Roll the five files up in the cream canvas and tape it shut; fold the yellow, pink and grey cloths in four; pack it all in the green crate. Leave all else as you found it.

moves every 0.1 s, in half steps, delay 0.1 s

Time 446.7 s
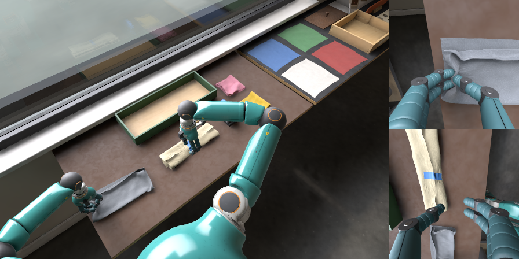C553 R491739407500600500562500421035t500473646i512526647m488526647e564680393 L387774356500600500585500553000t500506642i512493645m488493644e361698287

L492500496t500496499i500504499m500503499
L492500494t500499500i500502500m500501500
L494500496t500505501i500496500m500496501
L495500497t500510502i500492501m500492501
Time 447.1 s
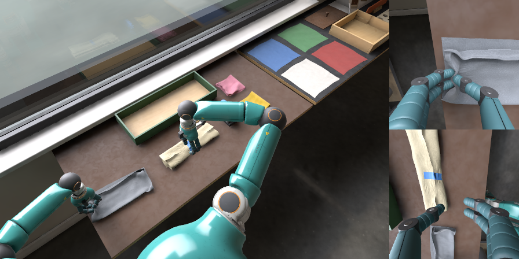C553 R491739407500600500562500421035t500473646i512526647m488526647e564680393 L386774355500600500585500553000t500506643i512493645m488493645e360698286

L495498497t500509502m500493501
Lt500509501i500492501m500492501
L497500499
L497500499t500506500i500494500m500494500
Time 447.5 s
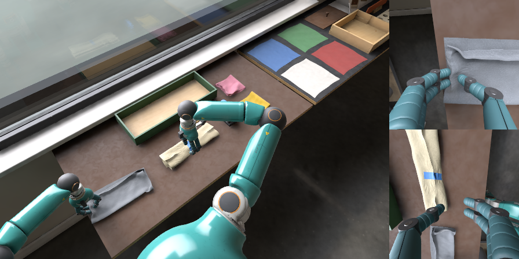C553 R491739407500600500562500421035t500473646i512526647m488526647e564680393 L385774354500600500585500553014t500516645i512485646m488485646e360697285

Lm500496500
hold
Lt500504500i500496500m500496500
L500498500
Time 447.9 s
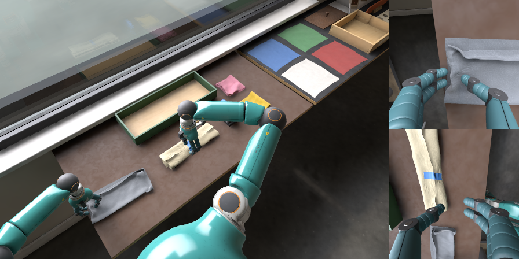C553 R491739407500600500562500421035t500473646i512526647m488526647e564680393 L384774354500600500585500553025t500522645i512479646m488479646e360697285

hold
hold
Lt500503500i500497500m500497500
L502496499
L503492501t500504500i500495500m500495500
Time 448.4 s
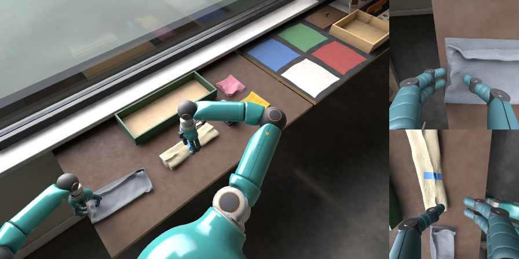C553 R491739407500600500562500421035t500473646i512526647m488526647e564680393 L384773354500600500585500553033t500526645i512476646m488476646e360697285

L503486503t500504500
L505484503
hold
hold
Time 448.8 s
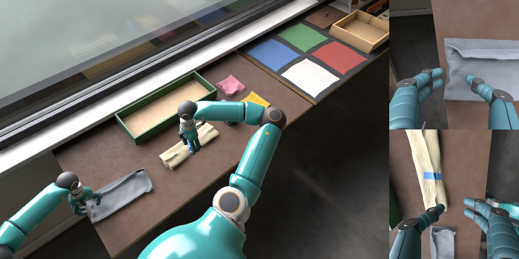C553 R491739407500600500562500421035t500473646i512526647m488526647e564680393 L385771355500600500585500553042t500530645i512471646m488471646e360696285

L500500500
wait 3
L501504502e500496500
L501510502e501500502
L503512501e500504500
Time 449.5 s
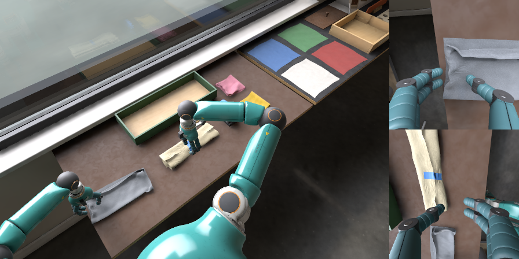C553 R491739407500600500562500421035t500473646i512526647m488526647e564680393 L385771355500600500585500553043t500531645i512471646m488471646e360696286

L502510499e501504502
L500512500e501504502
L501510502
L501506502
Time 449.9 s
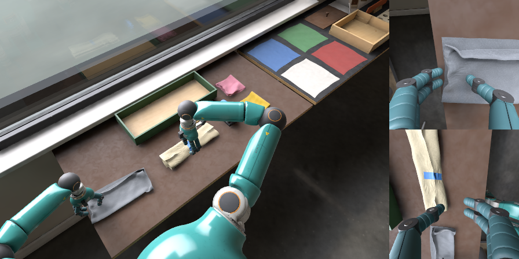C553 R491739407500600500562500421035t500473646i512526647m488526647e564680393 L386774355500600500585500553043t500531645i512471646m488471646e360697286

hold
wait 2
L500502500
L500504500
L500506500
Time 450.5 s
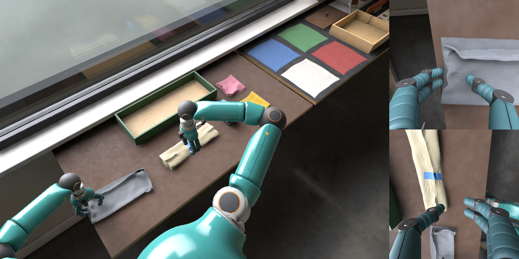C553 R491739407500600500562500421035t500473646i512526647m488526647e564680393 L386774355500600500585500553043t500531645i512471646m488471646e360697287

L499506498
L499506498
L500508500
hold
Lt500499501i500499501
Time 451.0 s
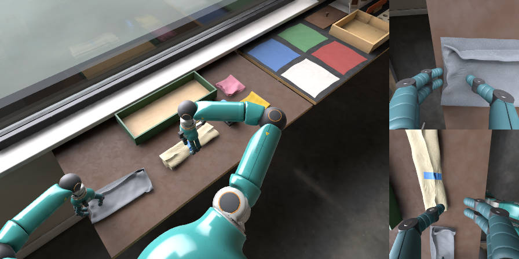C553 R491739407500600500562500421035t500473646i512526647m488526647e564680393 L386775355500600500585500553043t500530645i512471646m488471646e360697287

hold
hold
L499508498
hold
L499508498499500498500t500501500
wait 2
L499508498498500501500i500500501
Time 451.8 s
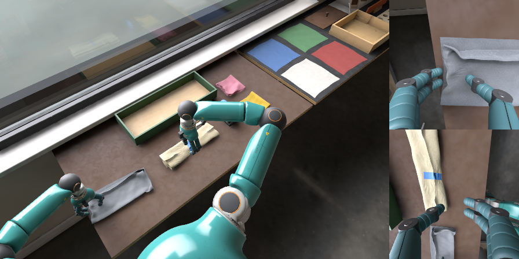C553 R491739407500600500562500421035t500473646i512526647m488526647e564680393 L386775355500600501585499553043t500530646i512470646m488471646e360698286

L499506498
L500506500499500503500
L500506500497500503500
hold
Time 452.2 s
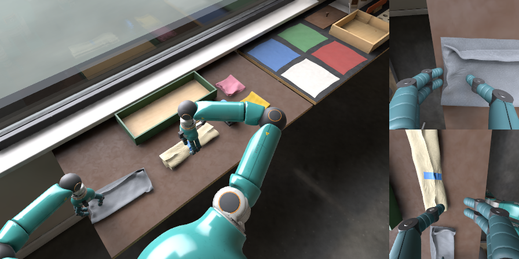C553 R491739407500600500562500421035t500473646i512526647m488526647e564680393 L386775355499600500585501553043t500531646i512471647m488471646e361697287

L499508498496500501500i500499500
L499508498497500503500
hold
L499506498
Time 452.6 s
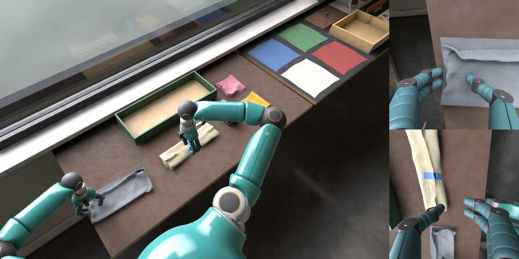C553 R491739407500600500562500421035t500473646i512526647m488526647e564680393 L386775355498600499585503552043t500531645i512470647m488471646e361697288

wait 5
L499508498
hold
L499508498499500498500
Lt500500501
hold
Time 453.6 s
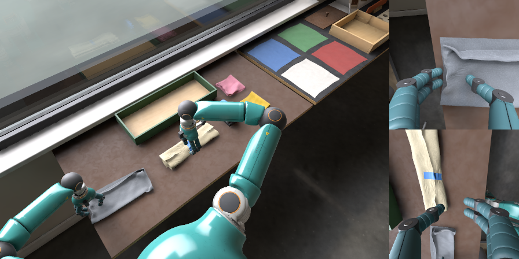C553 R491739407500600500562500421035t500473646i512526647m488526647e564680393 L386775355499600499585502552043t500531645i512470647m488471646e361697288

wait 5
Lt500498499i500502499m500501500
Lt500494499i500505499m500503500
L502508499t500490498i500508498m500506499
L503508501t500486497i500510498m500510498
L503506501t500500501i500501501m500502501
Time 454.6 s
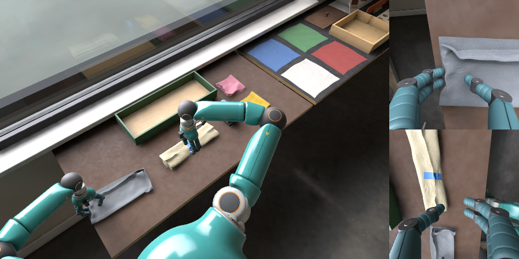C553 R491739407500600500562500421035t500473646i512526647m488526647e564680393 L386775356499600499585502552035t500526645i512474646m488473646e361698288

L502506499t500500501i500501501m500501501
L503508501499500503500t500496500i500504500m500504500
L504508501t500492498i500507498m500507498
Lt500495499i500505499m500506499
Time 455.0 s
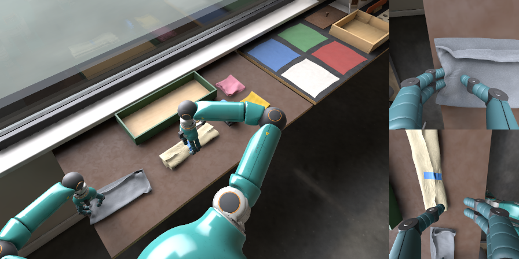C553 R491739407500600500562500421035t500473646i512526647m488526647e564680393 L387775356498600499585502552024t500519644i512479646m488478646e361698289

Lt500499501i500502500m500502500
L499506498498500501500t500502502
Lt500503502i500499501m500499501
hold
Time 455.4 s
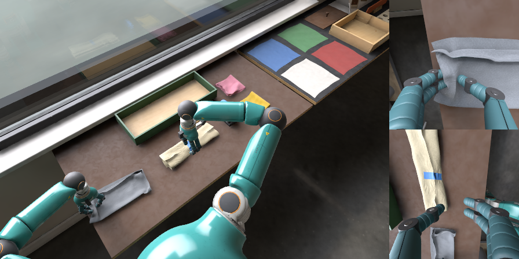C553 R491739407500600500562500421035t500473646i512526647m488526647e564680393 L387775356497600499585503552015t500514643i512483645m488482645e362698289

Lt500504502i500499501m500499501
L499506498
L500506500t500502502i500500501m500500501
L503506501
L504506501t500499500i500503499m500503499
L505506503t500496499i500505498m500505498
Lt500493498i500508498m500508498
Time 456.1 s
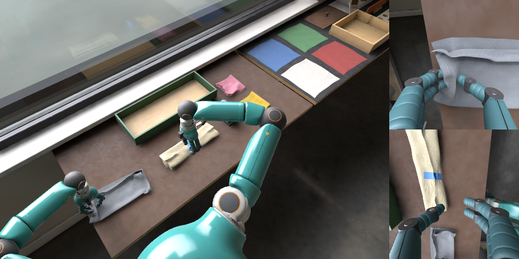C553 R491739407500600500562500421035t500473646i512526647m488526647e564680393 L388775356497600498585503552012t500513643i512484646m488483646e362698290

L504504501t500493498i500507498m500507498
L503504501
Lt500497500i500503500
L500504500t500500501i500501500m500502500
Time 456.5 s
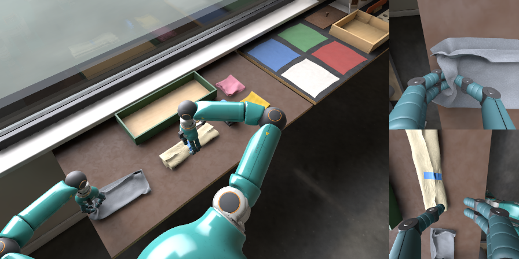C553 R491739407500600500562500421035t500473646i512526647m488526647e564680393 L388776357497600498585503552002t500508642i512489644m488488644e362698290

Lt500502502i500500501m500500501
Lt500503502i500499501
Lt500504502m500499501
Li500499501
Lt500501501i500501500m500501500
L502504499t500497499i500504499m500504499
L503502501t500493497i500507497m500508497
L503502501t500491496i500508497m500509497
L503502501i500508497
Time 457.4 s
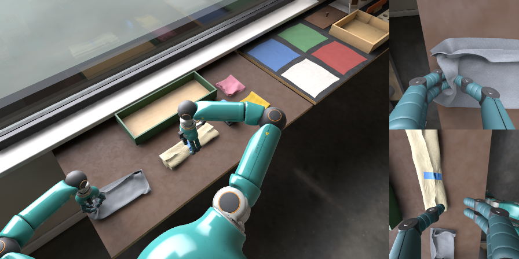C553 R491739407500600500562500421035t500473646i512526647m488526647e564680393 L389775357497600498585503552000t500507642i512491645m488489645e362698291

hold
Lm500508497
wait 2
L500496500
L503490501
L503484503500498500500t500492497m500508497
